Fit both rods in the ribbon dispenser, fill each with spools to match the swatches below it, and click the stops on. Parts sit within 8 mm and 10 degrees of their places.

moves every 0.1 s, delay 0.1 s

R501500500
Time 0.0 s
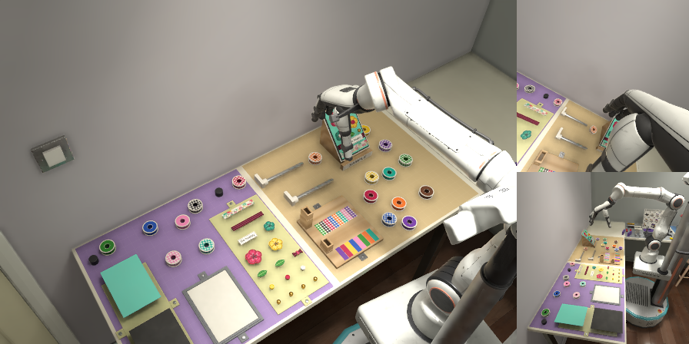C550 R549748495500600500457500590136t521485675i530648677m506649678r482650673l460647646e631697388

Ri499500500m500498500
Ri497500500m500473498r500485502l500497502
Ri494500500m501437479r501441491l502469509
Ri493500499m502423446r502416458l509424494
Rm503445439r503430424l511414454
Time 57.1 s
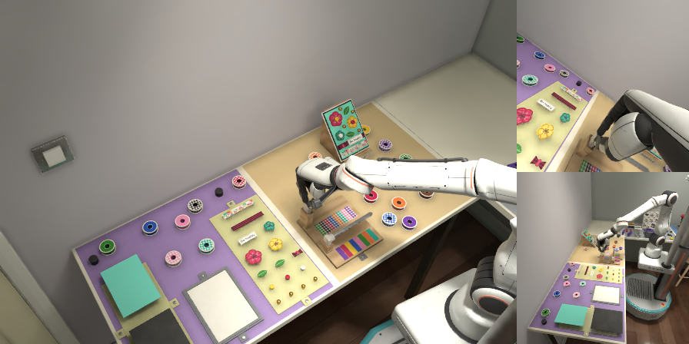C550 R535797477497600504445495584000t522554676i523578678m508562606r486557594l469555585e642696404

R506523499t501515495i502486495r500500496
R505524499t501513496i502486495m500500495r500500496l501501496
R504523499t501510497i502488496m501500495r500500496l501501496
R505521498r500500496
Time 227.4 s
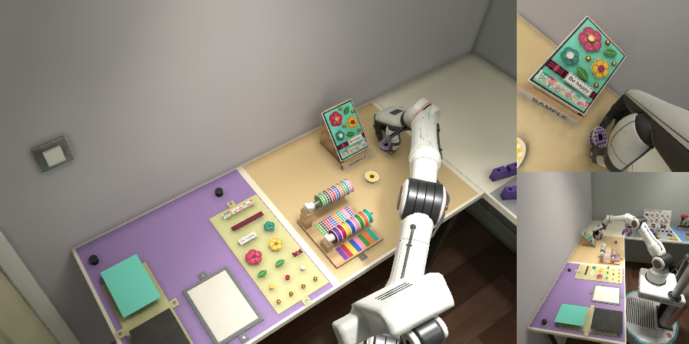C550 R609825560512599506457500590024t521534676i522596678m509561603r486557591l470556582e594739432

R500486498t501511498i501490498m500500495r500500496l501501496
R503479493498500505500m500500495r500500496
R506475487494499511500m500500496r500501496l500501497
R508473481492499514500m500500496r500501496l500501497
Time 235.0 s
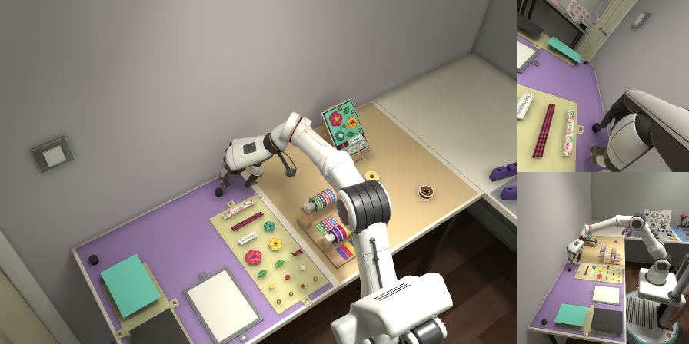C550 R479814507483598513402485489027t522533677i521600678m509562605r486557594l470556585e555723417

R471504497516492495500
R476504498516493495500
R484503500513495496500
R490501501509496498500
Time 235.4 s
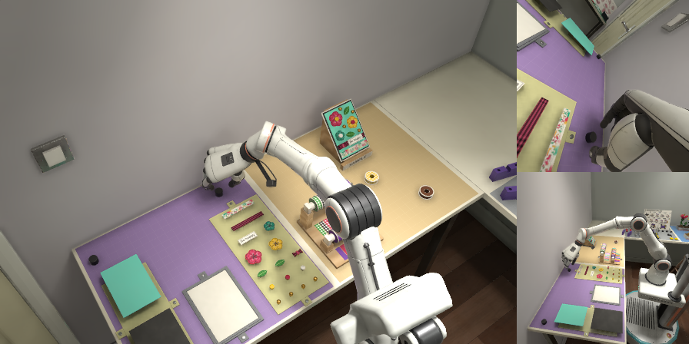C550 R467817507489594533403497476027t522533677i521600678m509562605r486557594l470556585e549721412

R496499502
R500499501501499500500
hold
hold
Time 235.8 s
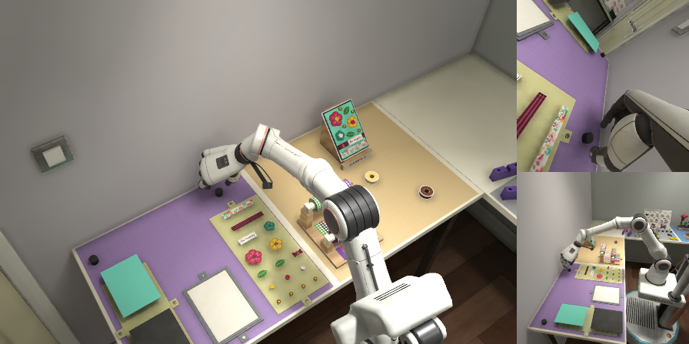C550 R465817508490592538404501473027t522533677i521600678m509562605r486557594l470556585e548721412

hold
R501499499
R502499499
R503499500
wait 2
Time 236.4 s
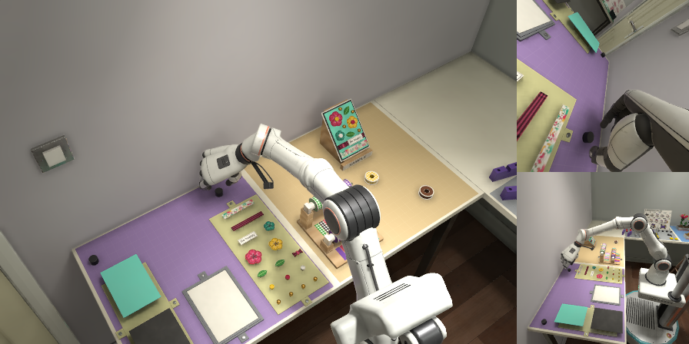C550 R466817508490592538404500473027t522533677i521600678m509562605r486557594l470556585e548721412

hold
R501506500
R501512500t500504500i500496500
R501516500t500506500i500494500
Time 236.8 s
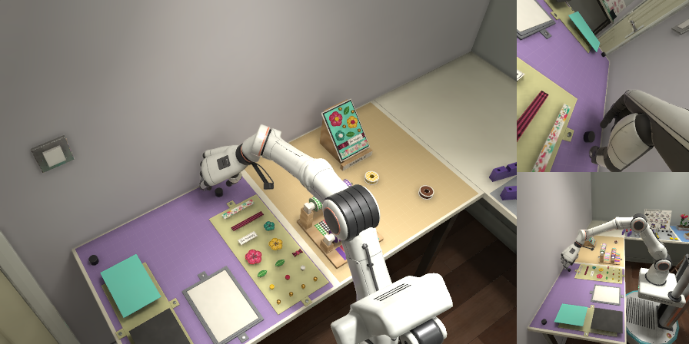C550 R466819508490592538404500473027t522533677i521600678m509562605r486557594l470556585e548721412

R500514500t500506500i500494500
R501512499t500505500i500494500
R501508499t500505500i500494500
R501504499t500505500i500494500
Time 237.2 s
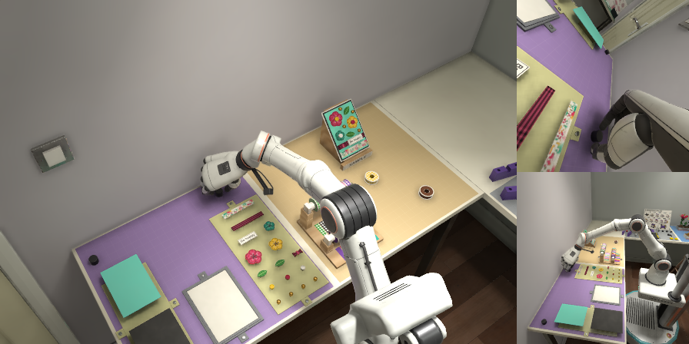C550 R466825508490592538404500473016t522540677i522593678m509562605r486557594l470556585e547723414

Rt499505500i500493500
Rt499505500i500493500
Rt500502499i500497499
Rt501507498i501493498m500500498r500500498l500500498
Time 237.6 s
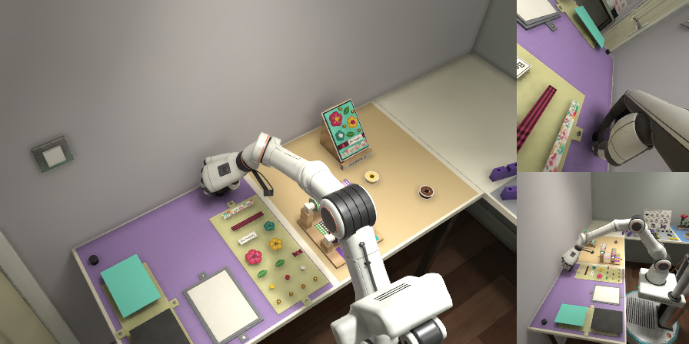C550 R466826508490592538404500473010t521544678i522588679m509562605r486557594l470556585e547723414

Rt502512496i502489496m500499495r500500496l501500496
Rt502516496i502487496m500499495r500500496
Rt501515496m500500495r500500496l501501496
Rt501515496i502486496m500500495r500500496l501501496
Rt501511497i501490497r500500496
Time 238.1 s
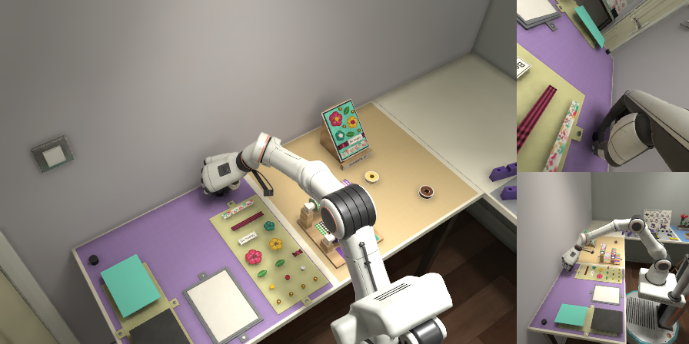C550 R466826508490592538404500473008t522545677i522587678m509562600r486557589l470556581e547723414

Rt501507498i501494498m500500496r500501496l500501497
R500498500m500500496r499501496l500501497
Rm500500496l500501497
Rm500501497r499501497
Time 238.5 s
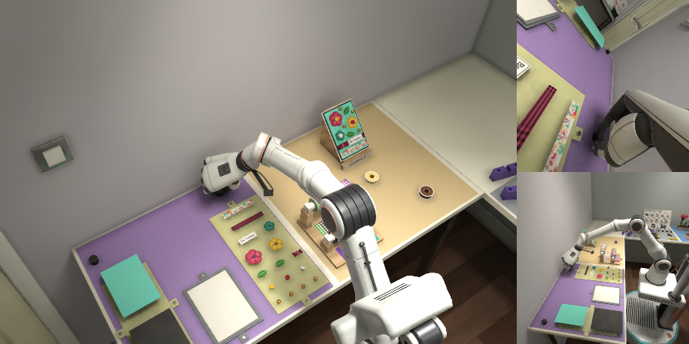C550 R466826508490592538404500473009t522545677i522587678m509562595r486558584l470558576e547724414

R501499499
Rm500501499r500502499l500501499
R501496499
R501490500
R508483499497502501500
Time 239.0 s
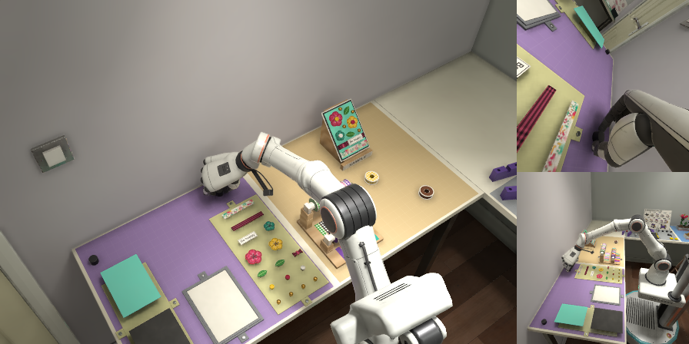C550 R466825508490592538404500473009t522545676i522588678m509563592r486559582l469559574e547723414

R520478497493504504500
R533474496489506506500t501508498i501492498
R541473495486508507500t501509498i501491498m500500499r499501499
R547473494485508507500t501511497i501489497m500501498r499502498l500500499
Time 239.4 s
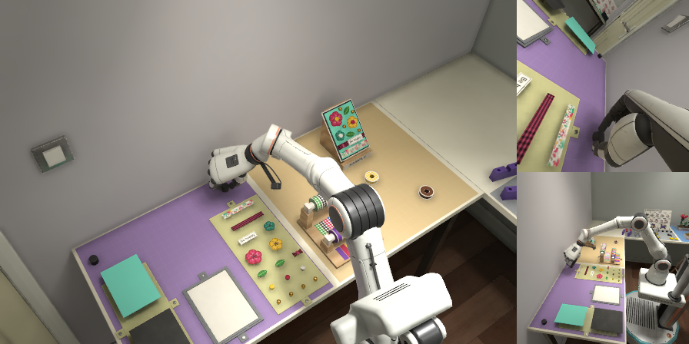C550 R473817507487594531403493479009t522545676i522587678m509563592r486560582l469559574e552720412

R550473494484508507500t501512497i501488497
R551474493484508507500t502513497i502487496
R551476493484508506500t501515496i502485496m500500499l501500499
R552477492484508506500r500500499
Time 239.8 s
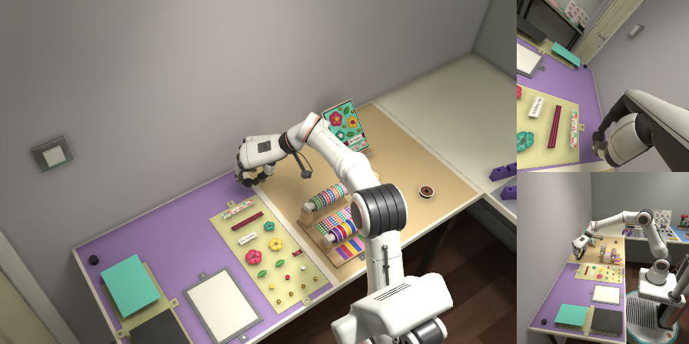C550 R493805503478597512402479494009t522545676i522587678m509564590r485561580l468559573e562715409

R553478492484508507500
R552480493485508507500
R554481492484508506500
R554483491484507506500
